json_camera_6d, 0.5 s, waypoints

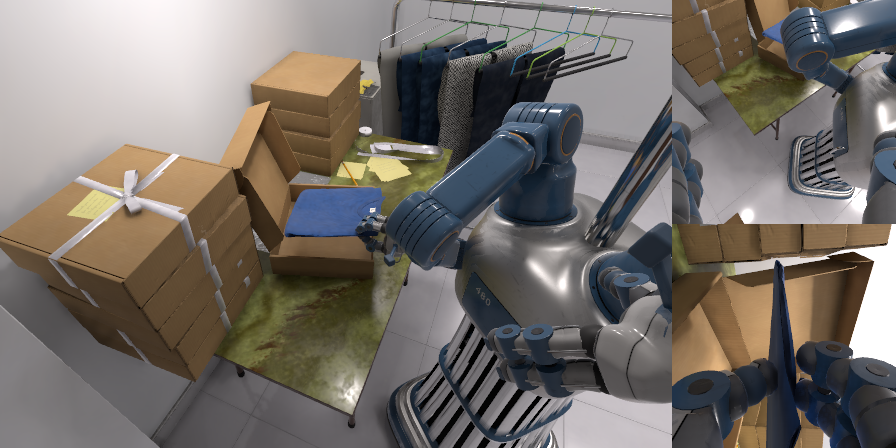R 76 20 976, -91 -22 36, -5 -80 -60, 9, tips 0 -14 114, 15 17 117, -15 16 116. L 215 86 346, -30 1 95, 86 -43 28, 115, tips 0 72 116, 15 -71 117, -15 -71 117. Camera 931, -2 -72 -70
{"right": {"position": [0.076, 0.020, 0.976], "rotation": [-0.417, 0.561, -0.715, -0.046, -0.799, -0.600], "gripper": 0.009, "thumb": [0.000, -0.014, 0.114], "index": [0.015, 0.017, 0.117], "middle": [-0.015, 0.016, 0.116]}, "left": {"position": [0.215, 0.086, 0.346], "rotation": [-0.412, -0.903, -0.121, 0.859, -0.429, 0.280], "gripper": 0.115, "thumb": [0.000, 0.072, 0.116], "index": [0.015, -0.071, 0.117], "middle": [-0.015, -0.071, 0.117]}}

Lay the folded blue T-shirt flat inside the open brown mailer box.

{"right": {"position": [0.068, -0.039, 1.063], "rotation": [-0.377, 0.471, -0.797, -0.058, -0.871, -0.487], "gripper": 0.000, "thumb": [-0.001, -0.003, 0.107], "index": [0.017, -0.003, 0.101], "middle": [-0.014, -0.002, 0.103]}, "left": {"position": [0.215, 0.086, 0.346], "rotation": [-0.412, -0.903, -0.120, 0.859, -0.429, 0.280], "gripper": 0.115, "thumb": [0.000, 0.072, 0.116], "index": [0.015, -0.071, 0.117], "middle": [-0.015, -0.071, 0.117]}}
